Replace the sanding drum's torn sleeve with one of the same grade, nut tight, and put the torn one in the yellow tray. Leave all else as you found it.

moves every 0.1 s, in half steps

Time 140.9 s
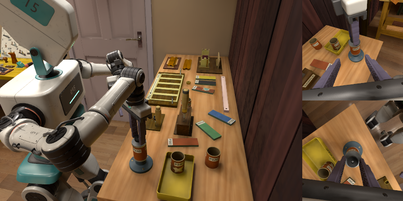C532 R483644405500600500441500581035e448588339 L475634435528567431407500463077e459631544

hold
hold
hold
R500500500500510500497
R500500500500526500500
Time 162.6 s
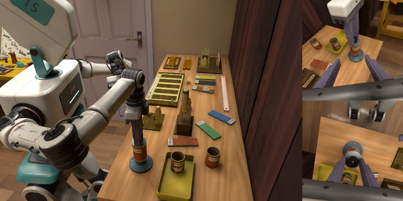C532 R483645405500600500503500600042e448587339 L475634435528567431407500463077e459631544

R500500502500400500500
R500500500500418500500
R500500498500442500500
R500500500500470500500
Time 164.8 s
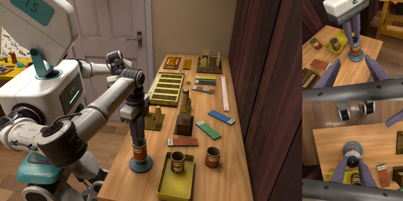C532 R483645406500600500553500585033e447585340 L475634435528567431407500463077e459631544

R500500498500604500500e494480504
R500500498500604500500
R500500498500604500500
R500500498500604500500e492480504
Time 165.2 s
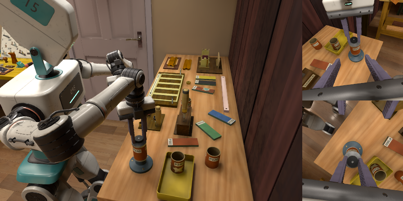C532 R483645406500600500598500521033e446581340 L475634435528567431407500463077e459631544

R500502498500604500500
R500502498500604500500
R498502498500602500500e492478504
R498502498500602500500
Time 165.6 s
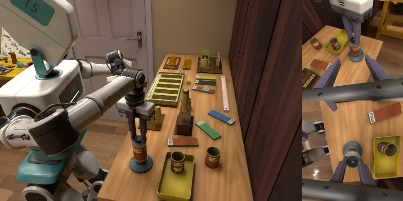C532 R483645406500600500584500445033e444576341 L475633435528567431407500463077e459631544

R498502498500604500500
R498502498500604500500
R498502498500602502500e490476510
R498502498500602502500
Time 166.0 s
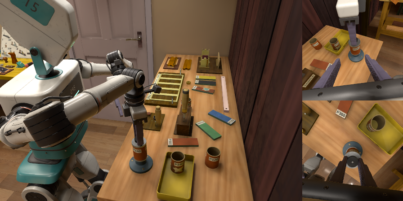C532 R483645406500600500519500402033e442572342 L475634435528567431407500463077e459631544

R498502500500604500500
R498502500500604500500
R498502500500604500500e488474512
R498502500500604500500
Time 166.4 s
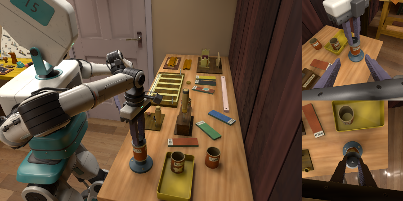C532 R483645406500600500443500418033e440566345 L475634435528567431407500463077e459631544

R498502500500602500500
R498502500500602500500
R498502500500600500500e486470520
R498502500500582500500
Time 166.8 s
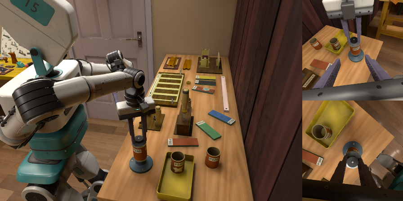C532 R483645405500600500404500473033e437561348 L475634435528567431407500463077e459631544

R498502500500558500500
R498502500500530500500
hold
R500502500500500500500
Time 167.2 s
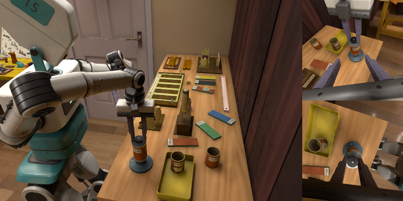C532 R483645405500600500400500510033e436558350 L475634435528567431407500463077e459631544

hold
R500502500500498500510
R498502500500496500509
R498502500500492500500
R498502500500478500500
R500502500500462500500
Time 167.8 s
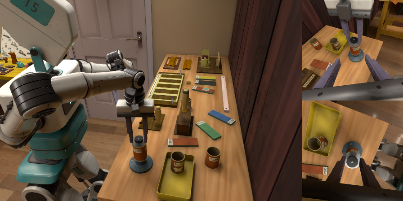C532 R482645405500600500400500502043e436559349 L475634435528567431407500463077e459631544

R502500500500442500500
R502498500500424500500
R500498500500408500500
R500500500500400500500
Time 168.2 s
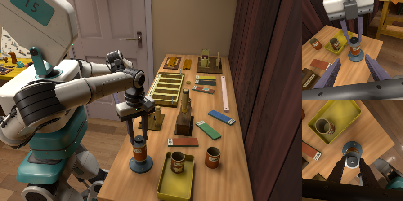C532 R483645405500600500414500449042e439564346 L475633435528567431407500463077e459631544

R500500500500398500500e510522488
R500500500500396500500
R500500500500396500500
R500502500500396500500
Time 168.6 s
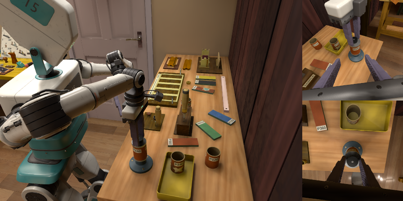C532 R483645405500600500477500403042e441569344 L475634435528567431407500463077e459631544

R500500500500396500500e508520492
R500500500500396500500
R500500500500396500500
R500502500500396502500
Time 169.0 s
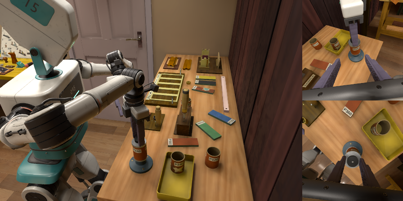C532 R483645405501600500554500416042e443574342 L475634435528567431407500463077e459631544

R500500500500396502500e508518496
R500500500500396500500
R500500500500396500500
R500500500500396500500e506518494
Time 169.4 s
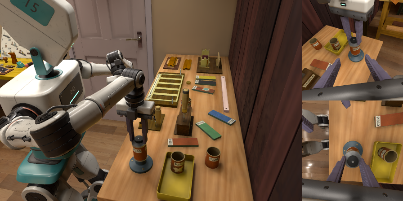C532 R483645405500600500598500480042e445579341 L475633435528567431407500463077e459631544

R500500500500396500500
R500500500500400500500
R500500500500418502500
R500500500500442502500e502504500
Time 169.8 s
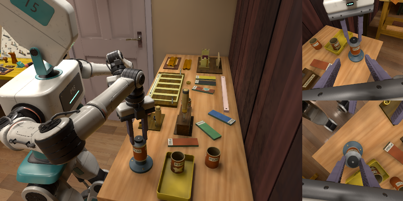C532 R483645405500600500587500550042e447583340 L475634435528567431407500463077e459631544

R500500500500468500500
R500500500
hold
hold
R500500500500500500460
